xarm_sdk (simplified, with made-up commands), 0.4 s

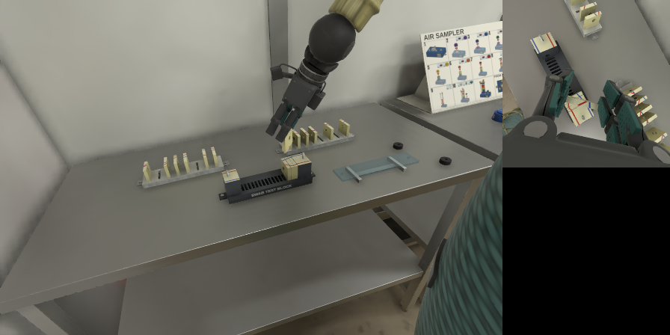R 576 -229 165, 47 9 -88, 21 -98 1, 51. Base. Camera 232 259 457, 57 -59 -57, -76 -64 -10
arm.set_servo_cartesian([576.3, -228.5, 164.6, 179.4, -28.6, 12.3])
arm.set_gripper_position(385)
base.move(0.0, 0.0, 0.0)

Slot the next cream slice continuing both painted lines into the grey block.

arm.set_servo_cartesian([576.0, -214.8, 164.3, 179.4, -28.6, 30.0])
arm.set_gripper_position(311)
base.move(0.1, 0.0, 0.0)
